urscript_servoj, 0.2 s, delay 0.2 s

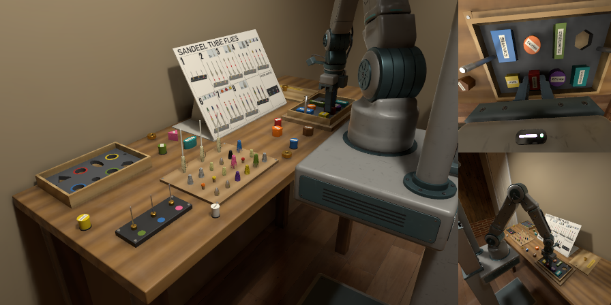R joints 51 30 -1 126 1 23 -52, 308 -314 40, 0 -1 -100, -1 -100 1, 21. Torso joints 562. Base. Camera -131 835 480, 54 -71 -46, -80 -60 -3
servoj([0.8838, 0.5322, -0.0189, 2.2035, 0.0220, 0.3981, -0.9071])
rq_move(206)
set_torso([0.562])
set_base([0.000, 0.000, 0.0000])

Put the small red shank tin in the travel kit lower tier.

servoj([0.8846, 0.5514, -0.0177, 2.2047, 0.0224, 0.3772, -0.9073])
rq_move(255)
set_base([0.000, 0.000, 0.0002])
